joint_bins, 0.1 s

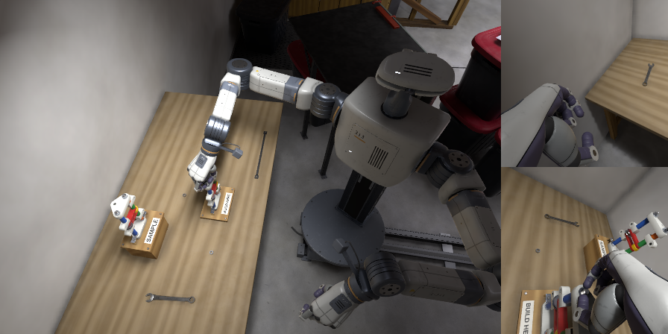R joints 92 76 -83 111 73 -67 35, 546 -363 191, 0 0 -100, 100 5 0, 3, tips 17 33 106, 18 59 107, 7 43 69, -10 41 61, -21 40 55. L joints 94 46 -75 96 77 -67 57, 632 138 278, 2 -36 -93, -100 4 -4, 14, tips 17 -26 107, 17 -68 108, 6 -43 74, -10 -40 66, -22 -39 60. Torso joints 609. Base. Camera 840 169 1157, -39 -40 -83, -68 73 -4

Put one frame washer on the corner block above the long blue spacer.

128 128 128 128 128 128 128 7 128 126 129 128 129 129 128 128 128 128 128 128 128 128 128 128 128 128 128 128 128 128 37 128 128 128 128 128 128 128 128 128 128 128 128 128 128 128 128 128 128 128
